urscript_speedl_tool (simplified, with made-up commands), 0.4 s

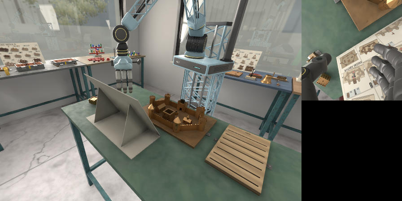R -146 306 758, 1 100 -2, 19 -2 -98, 92, tips 0 -59 176, 30 57 179, 0 56 179, -30 56 178. Base. Camera 483, 1 47 88, 100 -3 0

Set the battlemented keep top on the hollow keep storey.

speedl(in_tool([-0.202, -0.124, -0.072, -0.01, -0.02, 0.54]), a=5)
rq_move(101)
set_thumb([0.000, 0.000, 0.000])
set_index([0.000, 0.000, 0.000])
set_middle([0.000, 0.000, 0.000])
set_ring([0.000, 0.000, 0.000])
set_base([0.000, 0.000, 0.000])
